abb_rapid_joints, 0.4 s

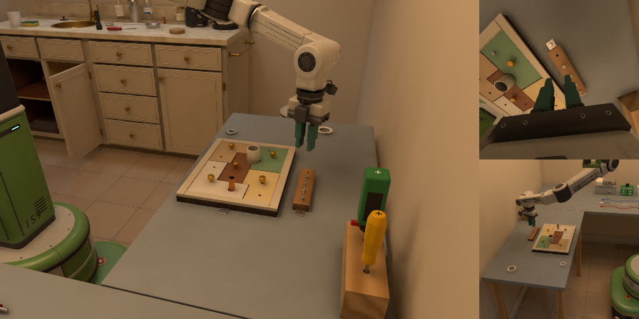R joints -51 74 104 70 -79 -72 90, 855 111 124, -1 0 -100, 93 -38 -1, 23. Torso joints 548. Base. Camera 918 -781 560, -23 84 -48, 96 26 0
MoveAbsJ [-51.5,73.7,103.5,70.0,-78.9,-72.4,90.1], vmax, fine, tool0;
g_MoveTo 22.9;
Set_torso [548.2];
Set_base [0.0,0.0,0.0];

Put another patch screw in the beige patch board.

MoveAbsJ [-46.1,67.0,104.7,57.1,-77.2,-65.9,103.4], vmax, fine, tool0;
Set_base [-0.1,0.1,0.0];
